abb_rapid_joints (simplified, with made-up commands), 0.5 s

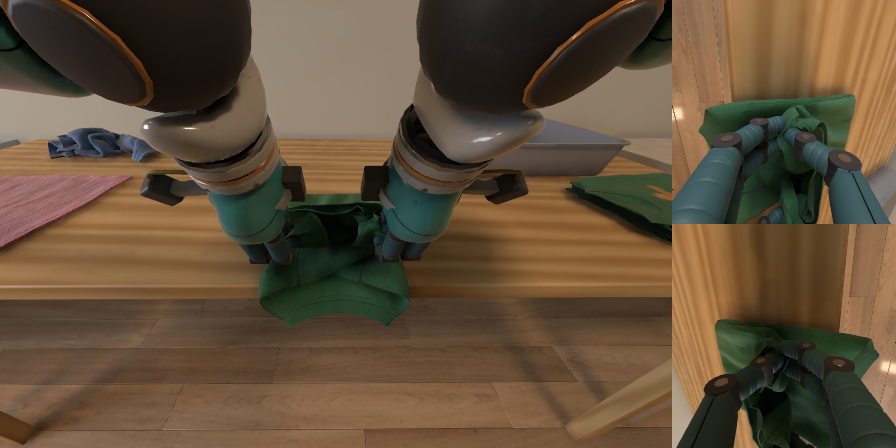R joints 86 44 -89 124 41 -84 -73, 436 -68 54, 53 0 -85, -85 0 -53, 0, tips 0 -9 146, 12 4 148, -12 5 147. L joints 78 43 -80 125 -142 90 100, 432 68 55, 52 0 -85, 85 0 52, 0, tips 0 8 147, 12 -6 148, -12 -6 147. Torso joints 469. Base. Head 0 34. Camera 196 0 236, 82 0 -57, 0 -100 0
T_ROB_R: MoveAbsJ [86.5,43.6,-89.2,124.3,40.9,-84.3,-73.4], v10, fine, tool0;
T_ROB_R: g_MoveTo 0.0;
T_ROB_R: Set_thumb [0.0,-8.6,146.2];
T_ROB_R: Set_index [11.5,4.4,147.7];
T_ROB_R: Set_middle [-11.5,5.3,146.6];
T_ROB_L: MoveAbsJ [77.8,42.8,-79.9,124.7,-141.6,90.1,100.1], v10, fine, tool0;
T_ROB_L: g_MoveTo 0.0;
T_ROB_L: Set_thumb [0.0,7.6,146.6];
T_ROB_L: Set_index [11.5,-6.1,147.8];
T_ROB_L: Set_middle [-11.5,-5.6,146.9];
Set_torso [468.6];
Set_base [0.0,0.0,0.0];
Set_head [-0.1,34.5];

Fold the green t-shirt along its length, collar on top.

T_ROB_R: MoveAbsJ [87.2,44.1,-88.6,118.7,41.9,-80.1,-77.8], v50, fine, tool0;
T_ROB_R: Set_thumb [0.0,7.0,138.6];
T_ROB_R: Set_index [11.5,-8.6,141.8];
T_ROB_R: Set_middle [-11.5,-5.0,141.8];
T_ROB_L: MoveAbsJ [79.5,43.0,-79.5,118.6,-139.7,85.5,96.2], v50, fine, tool0;
T_ROB_L: Set_thumb [0.0,-8.7,138.9];
T_ROB_L: Set_index [11.5,7.5,141.8];
T_ROB_L: Set_middle [-11.5,5.5,141.6];
Set_base [-33.0,0.0,0.0];
